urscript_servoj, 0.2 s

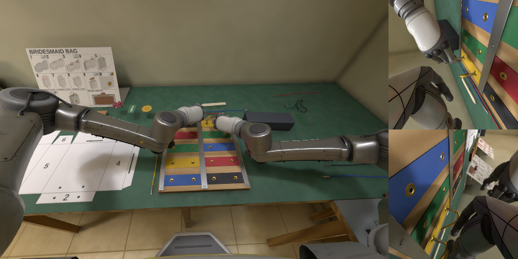R joints 49 63 -84 123 -21 -46 26, 618 -160 63, 85 -21 -48, 23 97 0, 2, tips 18 38 122, 19 63 123, 7 48 69, -11 45 61. L joints 73 43 -98 119 -10 -58 32, 631 -9 107, 87 13 -48, -15 99 0, 21, tips 15 -25 123, 17 -76 124, 7 -47 80, -11 -44 71. Torso joints 661. Base. Head -2 49. Camera 133 -4 557, 66 -3 -75, -4 -100 0
servoj([0.8547, 1.0916, -1.4636, 2.1486, -0.3720, -0.8020, 0.4490]) # right
rq_move(251) # right
set_thumb([0.018, 0.038, 0.122]) # right
set_index([0.019, 0.063, 0.123]) # right
set_middle([0.007, 0.048, 0.069]) # right
set_ring([-0.011, 0.045, 0.061]) # right
servoj([1.2729, 0.7537, -1.7087, 2.0835, -0.1677, -1.0197, 0.5556]) # left
rq_move(204) # left
set_thumb([0.015, -0.025, 0.123]) # left
set_index([0.017, -0.076, 0.124]) # left
set_middle([0.007, -0.047, 0.080]) # left
set_ring([-0.011, -0.044, 0.071]) # left
set_torso([0.661])
set_base([0.000, 0.000, 0.0000])
set_head([-0.0404, 0.8483])

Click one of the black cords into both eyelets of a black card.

servoj([0.9187, 1.1283, -1.4616, 2.2137, -0.2824, -0.8302, 0.4180]) # right
rq_move(216) # right
set_thumb([0.016, 0.027, 0.122]) # right
set_index([0.017, 0.074, 0.123]) # right
set_middle([0.007, 0.048, 0.076]) # right
set_ring([-0.011, 0.043, 0.068]) # right
servoj([1.2723, 0.7532, -1.7089, 2.0826, -0.1687, -1.0197, 0.5559]) # left
set_thumb([0.016, -0.025, 0.123]) # left
set_middle([0.007, -0.047, 0.079]) # left
set_base([0.000, 0.000, -0.0001])
